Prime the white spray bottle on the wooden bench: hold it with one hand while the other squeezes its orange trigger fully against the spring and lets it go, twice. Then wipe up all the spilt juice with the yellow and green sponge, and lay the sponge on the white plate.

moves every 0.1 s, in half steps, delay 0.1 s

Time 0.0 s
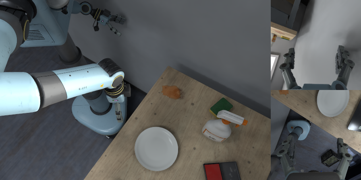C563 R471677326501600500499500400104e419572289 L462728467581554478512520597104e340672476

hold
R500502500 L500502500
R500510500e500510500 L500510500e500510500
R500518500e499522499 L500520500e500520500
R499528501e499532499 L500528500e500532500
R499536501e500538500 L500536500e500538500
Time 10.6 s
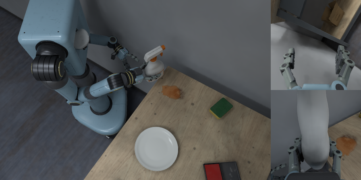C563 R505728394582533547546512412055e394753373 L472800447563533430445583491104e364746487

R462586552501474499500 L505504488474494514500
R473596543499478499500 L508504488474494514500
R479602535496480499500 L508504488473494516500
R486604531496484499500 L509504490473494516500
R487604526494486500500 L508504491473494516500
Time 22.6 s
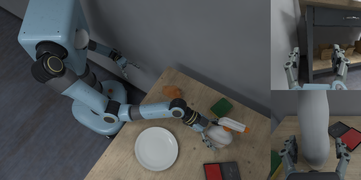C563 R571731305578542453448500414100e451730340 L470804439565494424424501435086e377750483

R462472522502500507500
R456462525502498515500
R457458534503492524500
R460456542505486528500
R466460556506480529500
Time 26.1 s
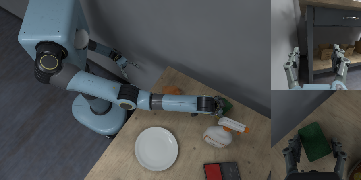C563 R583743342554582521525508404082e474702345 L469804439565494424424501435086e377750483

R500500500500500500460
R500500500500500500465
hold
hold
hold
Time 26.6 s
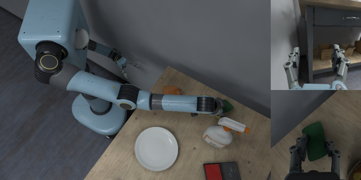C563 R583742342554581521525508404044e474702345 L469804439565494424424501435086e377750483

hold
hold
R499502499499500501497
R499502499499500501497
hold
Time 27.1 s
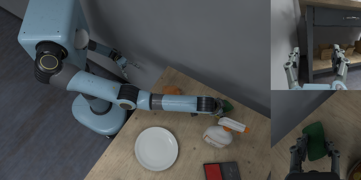C563 R583742342554582521525508404044e474702345 L469804439565494424424501435086e377750483

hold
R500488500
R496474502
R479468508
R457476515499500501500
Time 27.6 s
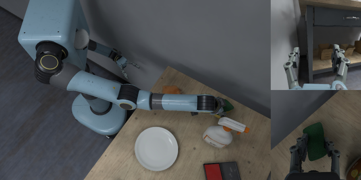C563 R582739342554582521525508404045e474702345 L470804439565494424424501435086e377750483

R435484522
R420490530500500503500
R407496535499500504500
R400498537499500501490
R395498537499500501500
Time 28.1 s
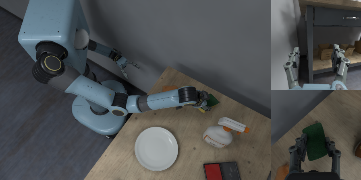C563 R562736349553583519524507403049e462720345 L470804439565494424424501435086e377750483

R390500536
R389504535
R393512530503498500500
R407520527504498498500
R425528521504498498500
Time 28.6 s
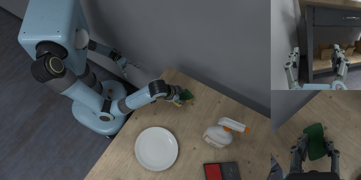C563 R534737358554582519524507403042e443737344 L469804439565494424424501435086e377750483

R453534517
R477534511
R491522508501500501496
R496512504500500503509
R499508501
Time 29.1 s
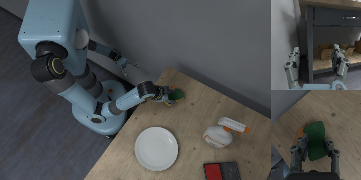C563 R526743361555581521525508403041e430744344 L469804439565494424424501435086e377750483

hold
hold
hold
R491504513
R480504525
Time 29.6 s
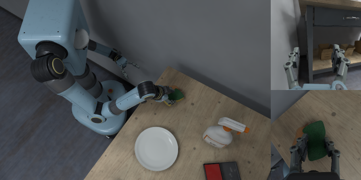C563 R525743361554582520525508403043e431744345 L469804439565494424424501435086e377750483

R472504537
R470504546
R476504554
R488504556
R509506550
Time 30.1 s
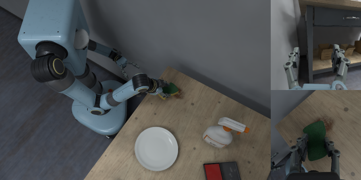C563 R519743372554581520525508403043e427748357 L469804439565494424424501435086e377750483

R528506541
R544504517
R549504493
R546504472
R540504458
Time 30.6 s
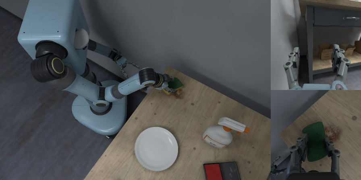C563 R528743377553582521525508404043e433745367 L469804439565494424424501435086e376750483

R535504451
R528504447 L500500500
R517504445
R500504446
R479506457
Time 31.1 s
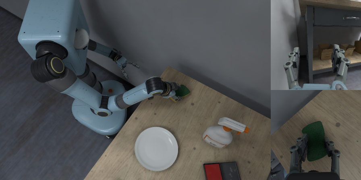C563 R534743365554582521525509404043e438742352 L469804439565494424424501435086e377750483

R462506474
R453504499
R452504521
R458504538
R467504546
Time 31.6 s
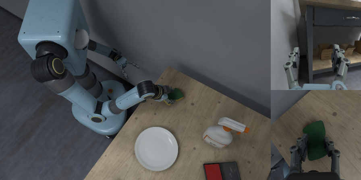C563 R524743363555581520524508403043e430744346 L469804439565494424424501435086e377750483

R476506551
R486504555
R506504548
R528504535
R542504510 L501500499
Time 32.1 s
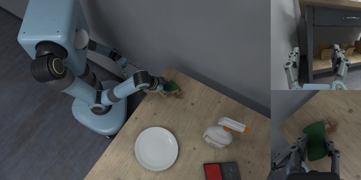C563 R521743375554582520524508403043e428747363 L469804439565494424424501435086e377750483

R546504485
R542504465
R534504455
R526500456
R514494457499500499500 L500500500
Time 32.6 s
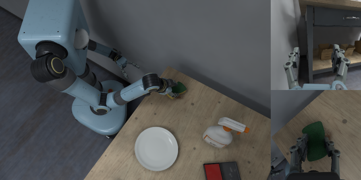C563 R531743370553582521525509404043e436744358 L469804439565494424424501435086e377750483

R504478450499496499500
R494464441500490497500
R479462428498480496500
R467470423497474497500
R469480435499478499500
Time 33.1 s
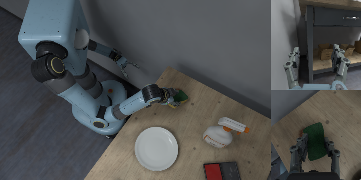C563 R529737354553581525535506406043e436739337 L470804439565494424424501435086e377750483

R479488455500486500500
R490494478
hold
hold
hold
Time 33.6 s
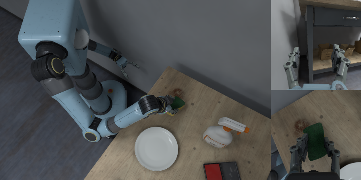C563 R525734346551581530543506410043e431732319 L469804439565494424424501435086e377750483

R493496483500494500500
R487492464499488501500
R475490435499482501500
R467488414500476503500
R459488402500470503500 L500498500
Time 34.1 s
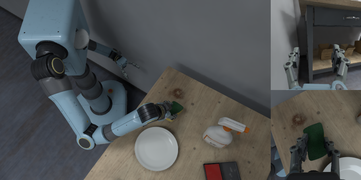C563 R522733336547582534551506414043e427726309 L470804439565494424424501435086e377750483

R457490398500470503500
R456498396500472503500
R456502396502472504500
R454510401501472501500
R455518409500474500500
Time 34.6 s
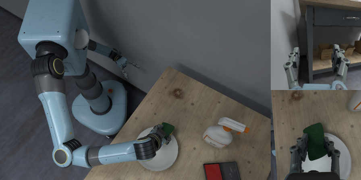C563 R510732309534582546572509431043e414704288 L469804439565494424424501435086e377750483

R465530431500480500500
R478536459500486500500
R491538484500492500500
R496532496
R499518501
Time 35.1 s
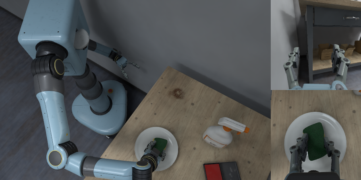C563 R504740296528581551581509442043e411700286 L470804439565494424424501435086e377750483

hold
hold
hold
R501504501500500500540
hold
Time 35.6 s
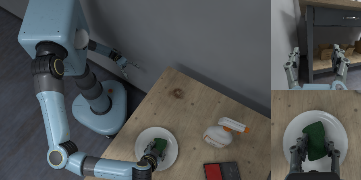C563 R503741296528582551581508442043e411701286 L469804439565494424424501435086e377750483

hold
hold
hold
hold
R499492499
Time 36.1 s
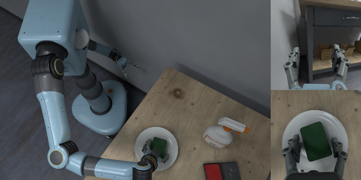C563 R504742296528582551581508442084e411701286 L470804439565494424424501435086e377750483

R495482493
R489464485
R486444477
R481430470
R481426467
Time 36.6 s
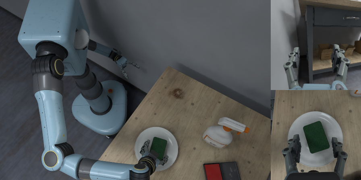C563 R501733292528582551581508442084e409694283 L469804439565494424424501435086e377750483

R484436470
R487456478
R492476488500500500500
hold
hold
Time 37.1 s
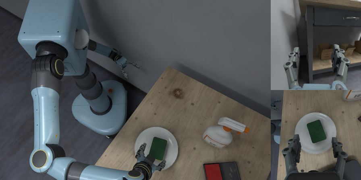C563 R498720286528582551581508442084e406681280 L470804439565494424424501435086e377750483

hold
R500498500
hold
hold
hold
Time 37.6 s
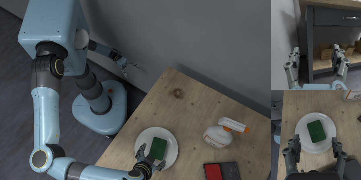C563 R498720286528582551581508442084e406681280 L470804439565494424424501435086e377750483

hold
hold
hold
hold
hold
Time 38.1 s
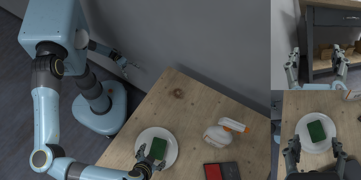C563 R498720286528582551581508442084e406681280 L470804439565494424424501435086e377750483

hold
hold
hold
hold
hold
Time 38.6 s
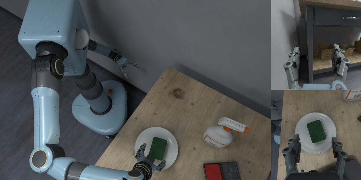C563 R498720286528582551581508442084e406681280 L470804439565494424424501435086e377750483

done
